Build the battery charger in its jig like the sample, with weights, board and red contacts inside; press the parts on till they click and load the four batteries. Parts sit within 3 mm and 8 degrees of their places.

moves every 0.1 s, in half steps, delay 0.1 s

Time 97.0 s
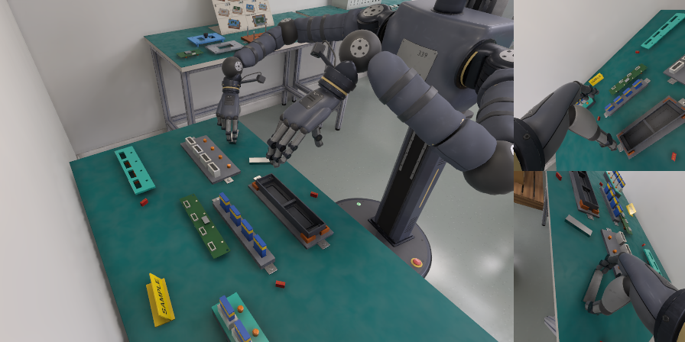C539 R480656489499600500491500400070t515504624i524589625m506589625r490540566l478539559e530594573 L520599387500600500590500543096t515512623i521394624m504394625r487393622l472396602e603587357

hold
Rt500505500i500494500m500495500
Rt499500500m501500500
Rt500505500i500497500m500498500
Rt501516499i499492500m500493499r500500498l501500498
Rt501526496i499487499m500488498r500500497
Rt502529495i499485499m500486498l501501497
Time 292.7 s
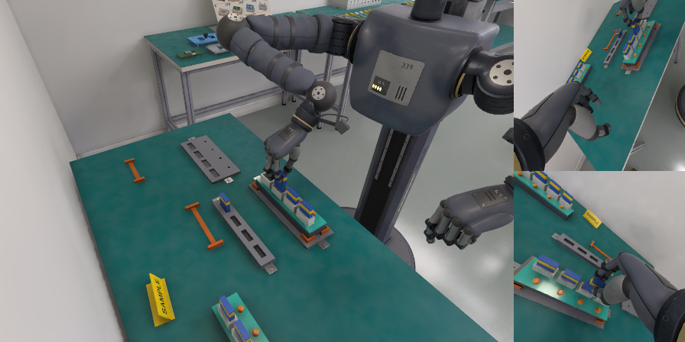C539 R516635406495600497415494448005t515535624i524555626m506556625r489543556l478542551e484567476 L588616342501600500600499498027t515482624i515424625m507457574r490460566l479461559e689572352

R500508500
R500510500
R500510500
R500510500
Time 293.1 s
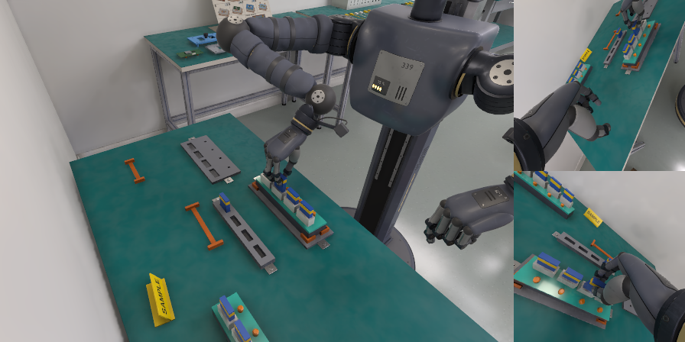C539 R516637406495600497415494448005t515535624i524555626m506556625r489543556l478542551e484569475 L588616342501600500600499498027t515482624i515424625m507457574r490460566l479461559e689572352

R500512500
R502512501
R502510501
R500510500
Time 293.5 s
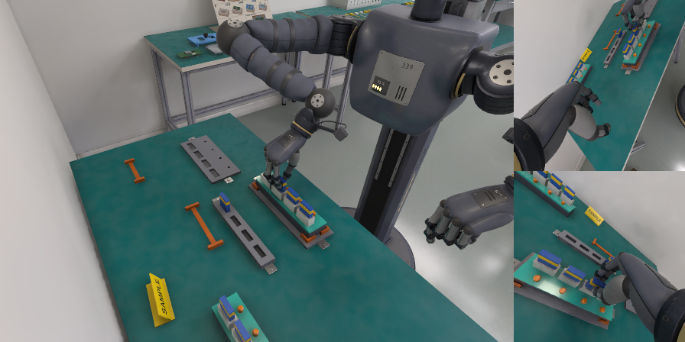C539 R516640406495600497415494448005t515535624i524555626m506556625r489543556l478542551e484570475 L588616342501600500600499498027t515482624i515424625m507457574r490460566l479461559e689572352

R500510500
R500508500e500496497
Re500496500 Le500502500
hold
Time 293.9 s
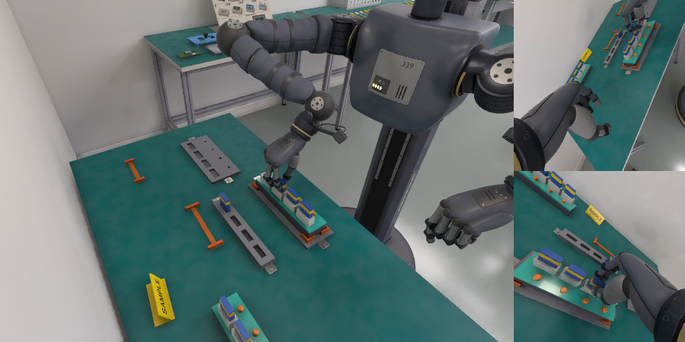C539 R516641406495600497415494448005t514535624i524555626m506556625r489543556l478542551e484571474 L588616342501600500600499498027t515482624i515424625m507457574r490460566l479461559e689571352

hold
hold
R500500500t502512496i499494498m499494497
Rt501500500i500500501m500499500
